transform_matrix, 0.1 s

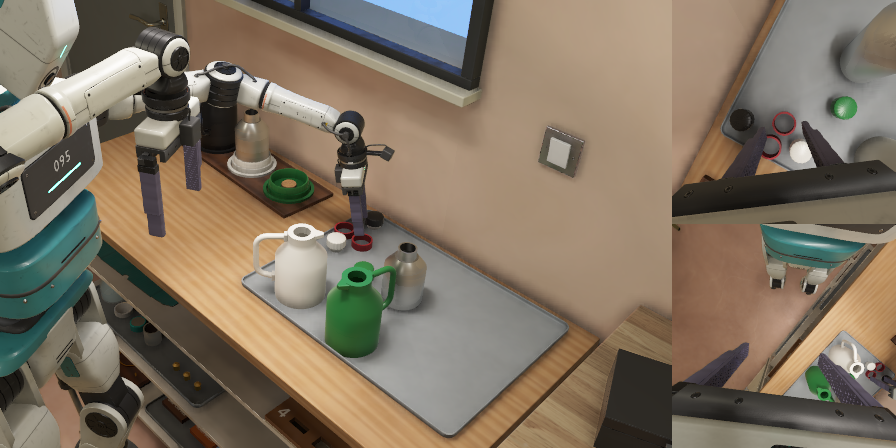R 372 -34 434, 0 0 -100, 0 100 0, 128. L 576 520 76, 17 2 -99, 12 -99 0, 66. Base. Camera 837 -930 1107, -18 80 -58, 97 25 5
right matrix: -1.000 0.001 0.001 0.372 0.001 1.000 0.001 -0.034 -0.001 0.001 -1.000 0.434; gripper: 0.128
left matrix: 0.978 0.120 0.169 0.576 0.118 -0.993 0.022 0.520 0.171 -0.001 -0.985 0.076; gripper: 0.066
base: 0.000 0.000 0.000

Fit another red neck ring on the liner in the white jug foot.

right matrix: -1.000 0.000 0.000 0.371 0.000 1.000 0.001 -0.034 0.000 0.001 -1.000 0.435
left matrix: 0.977 0.117 0.176 0.583 0.115 -0.993 0.025 0.519 0.178 -0.004 -0.984 0.062
